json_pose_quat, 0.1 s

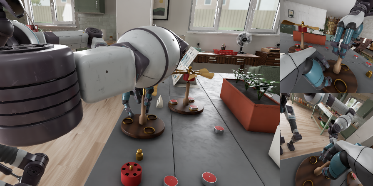R 695 -74 128, 1 0 -100, -44 90 0, 16, tips 22 39 153, 34 76 155, 9 76 154. L 678 -10 42, 12 -69 -71, -99 -1 -16, 32, tips 22 -32 152, 34 -85 155, 10 -84 154. Base. Camera 587 -752 406, 13 93 -34, 99 -12 3
{"right": {"position": [0.695, -0.074, 0.128], "rotation": [0.007, -0.226, 0.974, 0.000], "gripper": 0.016, "thumb": [0.022, 0.039, 0.153], "index": [0.034, 0.076, 0.155], "middle": [0.009, 0.076, 0.154]}, "left": {"position": [0.678, -0.010, 0.042], "rotation": [0.212, 0.635, -0.672, 0.316], "gripper": 0.032, "thumb": [0.022, -0.032, 0.152], "index": [0.034, -0.085, 0.155], "middle": [0.010, -0.084, 0.154]}, "base": [0.000, 0.000, 0.000]}

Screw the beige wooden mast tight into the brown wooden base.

{"right": {"position": [0.696, -0.072, 0.128], "rotation": [-0.002, -0.471, 0.882, 0.000]}, "left": {"position": [0.679, -0.010, 0.032], "rotation": [0.207, 0.635, -0.675, 0.316], "gripper": 0.043, "thumb": [0.009, -0.022, 0.153], "index": [0.034, -0.084, 0.155], "middle": [0.009, -0.085, 0.154]}}
